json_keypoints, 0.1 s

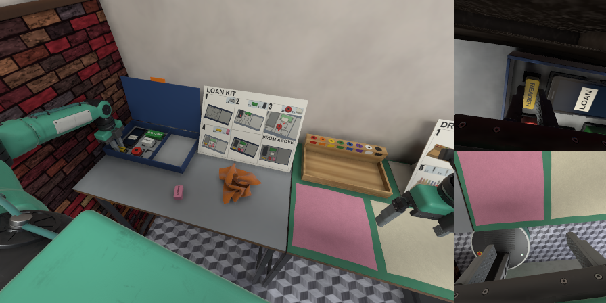R 452 -273 233, 1 0 -100, 22 -98 0, 110. L 493 735 33, -1 0 -100, 99 13 -1, 19. Base. Head 24 46. Camera 128 34 658, 63 28 -73, 40 -92 0
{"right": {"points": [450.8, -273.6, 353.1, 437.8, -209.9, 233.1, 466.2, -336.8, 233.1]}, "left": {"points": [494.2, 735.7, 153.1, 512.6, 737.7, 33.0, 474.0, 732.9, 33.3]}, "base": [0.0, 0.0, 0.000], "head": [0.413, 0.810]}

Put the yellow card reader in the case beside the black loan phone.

{"right": {"points": [451.1, -273.7, 353.0, 438.0, -209.9, 233.1, 466.5, -336.7, 232.9]}, "left": {"points": [493.3, 735.7, 150.6, 502.3, 736.6, 30.5, 482.5, 734.1, 30.7]}}
